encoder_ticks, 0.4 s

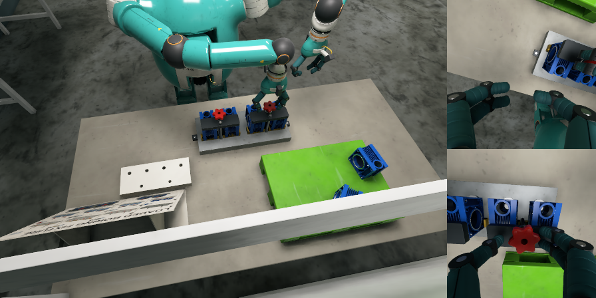R joints 110 -6 -67 53 88 -94 -16, 389 230 162, 0 0 -100, -12 99 0, 57, tips 0 -38 145, 12 37 146, -12 36 147. L joints 99 113 -79 130 -71 86 -36, 305 381 222, 0 0 -100, 26 -97 0, 33, tips 0 26 129, 12 -25 131, -12 -24 130. Torso joints 471. Base. Camera 916 -20 822, -50 7 -87, 17 99 -1
3303,1984,1283,2651,3054,982,1866,57,0,-38,145,12,37,146,-12,36,147,3169,3337,1154,3532,1244,3030,1633,33,0,26,129,12,-25,131,-12,-24,130,471,0,0,2048

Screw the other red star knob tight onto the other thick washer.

3301,1972,1294,2633,3039,974,1275,57,0,-37,145,12,37,146,-12,36,147,3169,3337,1154,3532,1244,3030,1633,33,0,26,129,12,-25,130,-12,-24,130,471,0,0,2048
